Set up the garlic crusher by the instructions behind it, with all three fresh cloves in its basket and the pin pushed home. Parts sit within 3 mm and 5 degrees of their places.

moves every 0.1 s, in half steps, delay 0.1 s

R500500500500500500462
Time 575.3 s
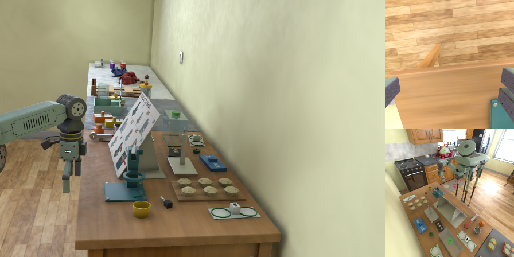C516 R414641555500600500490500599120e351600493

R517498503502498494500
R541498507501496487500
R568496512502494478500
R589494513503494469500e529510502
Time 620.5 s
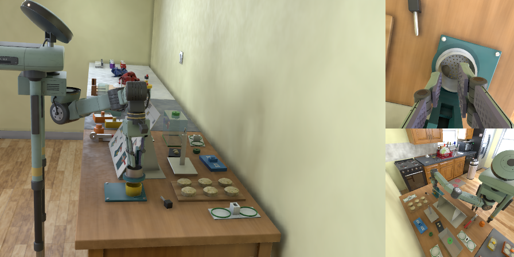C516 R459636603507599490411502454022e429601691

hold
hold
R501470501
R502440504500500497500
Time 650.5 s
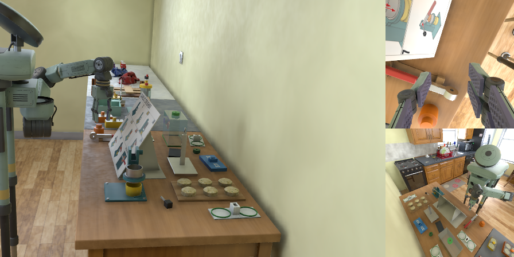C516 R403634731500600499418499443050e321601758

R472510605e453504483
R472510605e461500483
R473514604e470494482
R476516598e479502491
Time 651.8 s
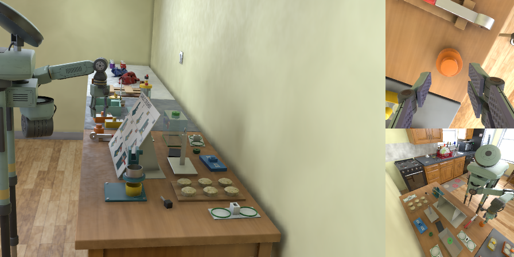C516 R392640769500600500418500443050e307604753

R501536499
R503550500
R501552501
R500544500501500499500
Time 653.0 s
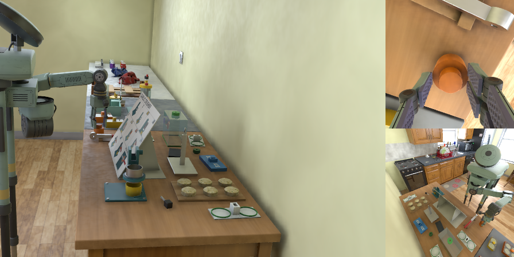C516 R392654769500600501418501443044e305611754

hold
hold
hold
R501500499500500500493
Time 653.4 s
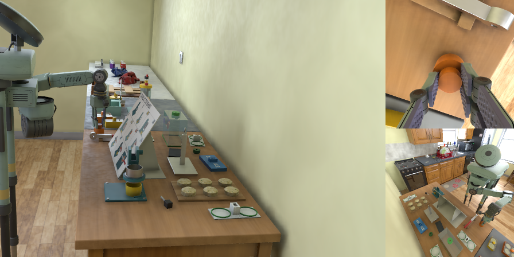C516 R392654769500600500418501443028e305611754

R501500499500500500504
hold
hold
hold
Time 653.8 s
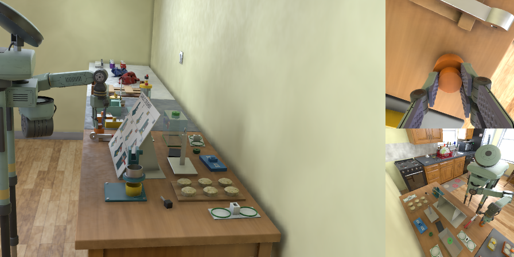C516 R392654769500600500418501443028e305611754

hold
R500472497
R504444490
R515428470499500501500
R527430445494500503500
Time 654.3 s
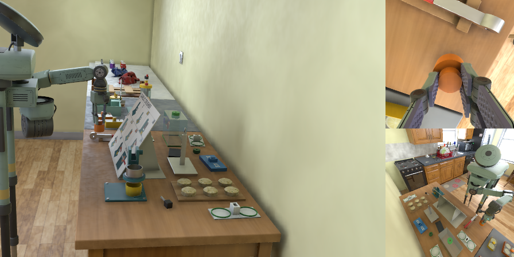C516 R393646768500600500418501443028e306608754

R536446424493500504500
R541464410492500503500e545458502
R542478400492500503500e545462502
R541486398492500503500e551480510
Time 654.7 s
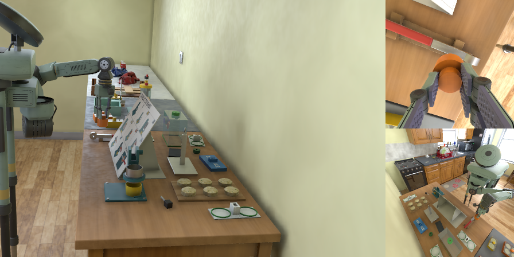C516 R401636751498600496418496443028e314599754

R540488394493502502500e559500520
R535488396e560502518
R534488392496502499500e570506519
R530488393e570494511
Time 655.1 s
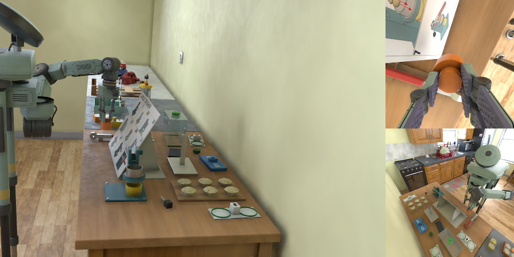C516 R409633729496600493417493444028e325596757

R530488393e577494509
R528488392497502500500e584492505
R527488393496502499500
R527488390e585480489
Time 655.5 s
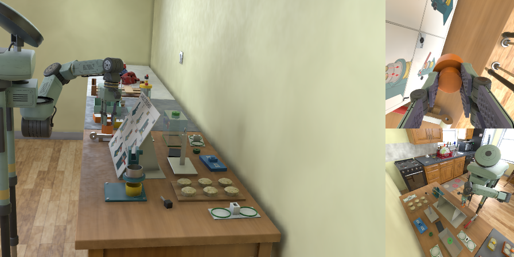C516 R415631706496600491417492445028e342595759

R527488390e599488489
R527490393499502499500e610500486
R527488393e618504477
R527488390497502497500e618502466
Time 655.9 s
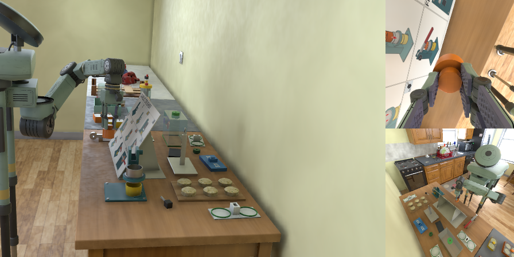C516 R420629683497600491416493446028e362591756

R525488392e615502454
R524488393500502497500e616504444
R527486393e607498433
R527486390499500499500e601496425
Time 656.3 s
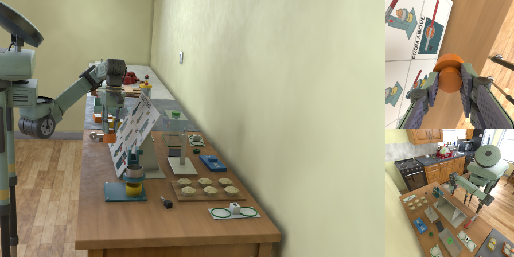C516 R426626661498600491415494447028e387591746

R527484390e592496417
R527484396e585502413
R527484396e577502407
R528484395e564496403
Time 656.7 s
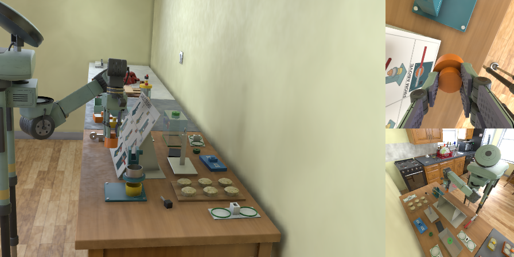C516 R431623638498600491415493447028e407590728

R530482393500498500500e564504395
R534482394e552502392
R538484396500498500500
R544486401501498499500
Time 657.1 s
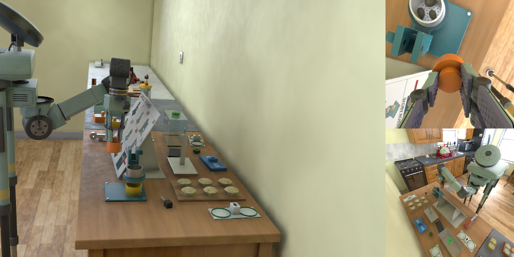C516 R438619615497600491416493446028e421590706

R552490419503500497500
R562498440506500497500
R570510473508500497500
R572522494510502495500
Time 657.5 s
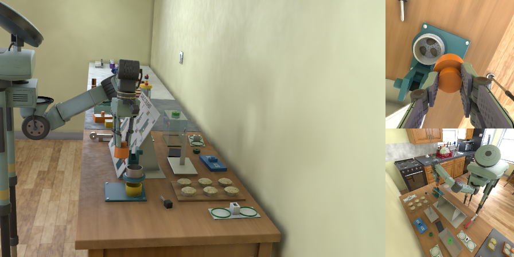C516 R449618599498600495416495445028e424588685

R555532506508502497500
R531534508
R514524505503500497500
hold
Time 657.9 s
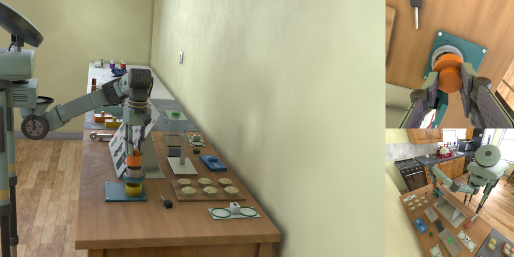C516 R458624600499600500416499446028e426591679

hold
hold
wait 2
R500500503
hold
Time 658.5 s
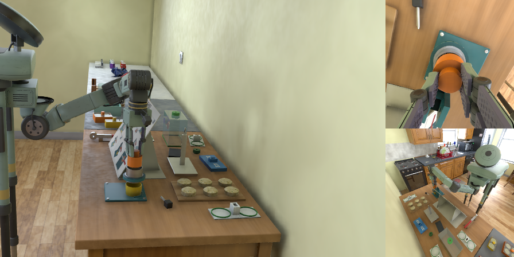C516 R458625600500600500416500446028e426591679

R501498501
hold
R500500500
hold
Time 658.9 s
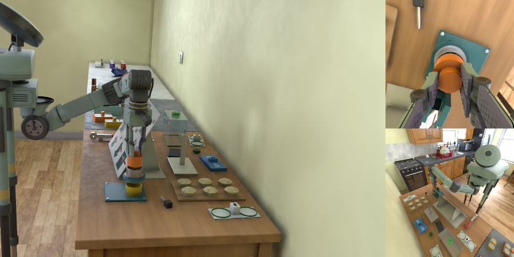C516 R459624600500600500416500446028e426591680

R500504500
R500508500
R500512500
R500512500
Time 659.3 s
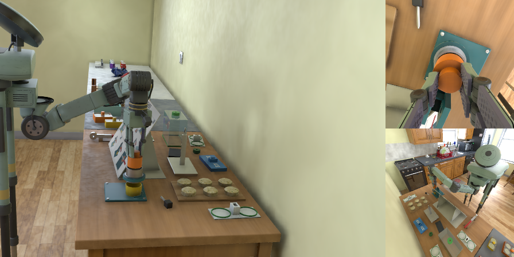C516 R459626600500600501416500446028e427591680

R500510500
R500510500
R500510500
R500512500
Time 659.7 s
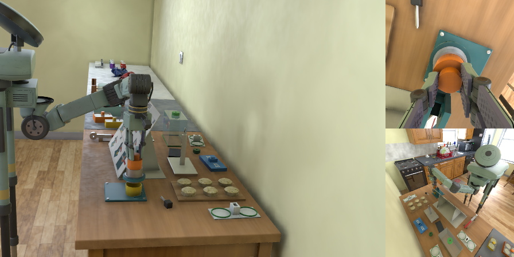C516 R459628600500600500416500446028e427592681

R500512500
R500512500
R500510500
R500510500
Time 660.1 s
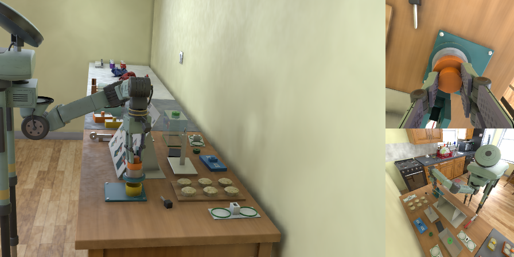C516 R458631600500600501416500446028e428594681

R500510500
R500512500
R500512500
R500512500
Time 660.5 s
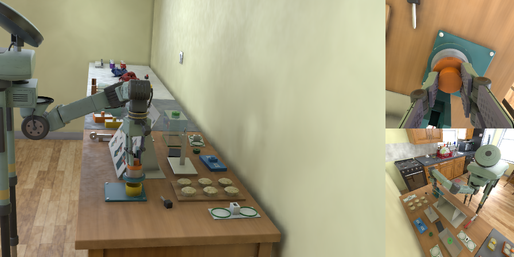C516 R459633600500600501416500446028e428595682

R500508500
hold
hold
hold
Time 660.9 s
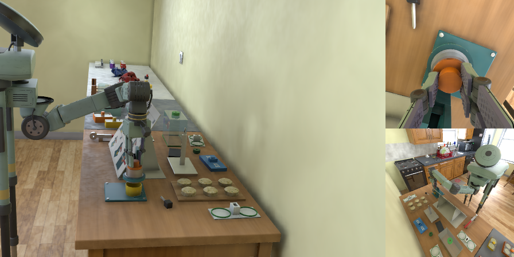C516 R459634600500600500416501446028e428595682

hold
R500500500500500500500
hold
hold
hold
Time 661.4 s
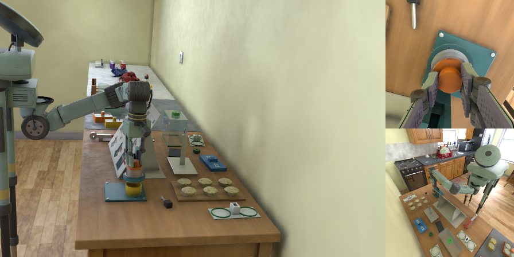C516 R459634600501600501416501446028e428595682

R500500500500500500512
hold
hold
hold
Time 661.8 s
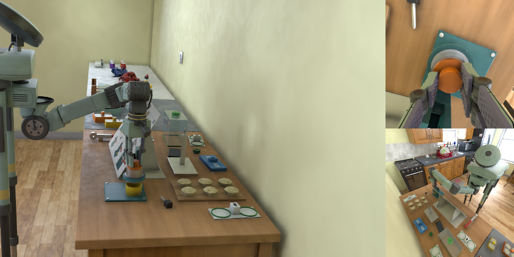C516 R459634600501600501416501446029e428595682

hold
hold
hold
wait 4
R500500497501500501500
